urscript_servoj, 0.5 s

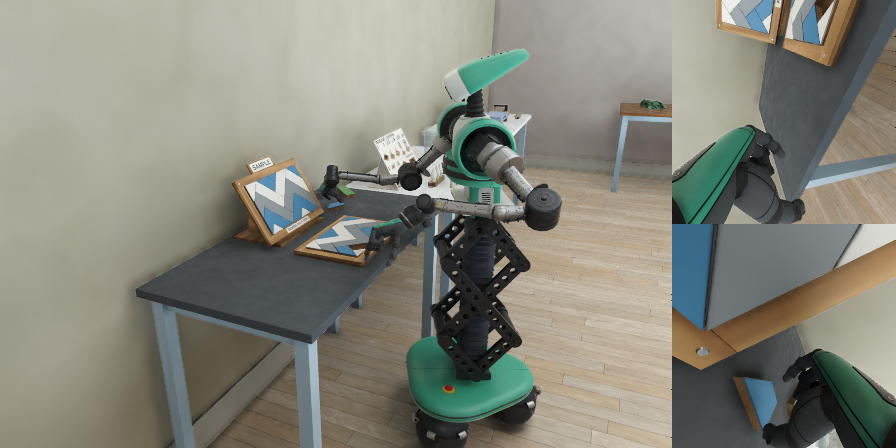R joints 39 10 -13 65 -37 -95 28, 548 -385 45, -43 -49 -76, 75 -66 0, 39, tips 15 9 124, 15 84 126, 7 43 74, -10 40 66, -21 39 59. L joints -51 52 36 138 25 -49 -9, 368 424 109, 30 56 -77, -88 47 0, 39, tips 15 -10 124, 15 -84 126, 6 -44 74, -10 -41 66, -21 -39 60. Torso joints 324. Base. Camera 402 1898 773, 6 -94 -35, -100 -5 -3
servoj([0.6825, 0.1728, -0.2283, 1.1330, -0.6460, -1.6553, 0.4814]) # right
rq_move(151) # right
set_thumb([0.015, 0.009, 0.124]) # right
set_index([0.015, 0.084, 0.126]) # right
set_middle([0.007, 0.043, 0.074]) # right
set_ring([-0.010, 0.040, 0.066]) # right
set_little([-0.021, 0.039, 0.059]) # right
servoj([-0.8822, 0.9108, 0.6300, 2.4010, 0.4418, -0.8518, -0.1632]) # left
rq_move(151) # left
set_thumb([0.015, -0.010, 0.124]) # left
set_index([0.015, -0.084, 0.126]) # left
set_middle([0.006, -0.044, 0.074]) # left
set_ring([-0.010, -0.041, 0.066]) # left
set_little([-0.021, -0.039, 0.060]) # left
set_torso([0.324])
set_base([0.000, 0.000, 0.0000])

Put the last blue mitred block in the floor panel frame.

servoj([0.6836, 0.1737, -0.2320, 1.1308, -0.6438, -1.6568, 0.4862]) # right
rq_move(149) # right
set_index([0.014, 0.084, 0.126]) # right
servoj([-0.8929, 0.8194, 0.6903, 2.3972, 0.5532, -0.8189, -0.3503]) # left
set_index([0.015, -0.083, 0.126]) # left
set_ring([-0.010, -0.040, 0.065]) # left
set_little([-0.021, -0.039, 0.059]) # left
set_base([0.000, 0.000, 0.0001])
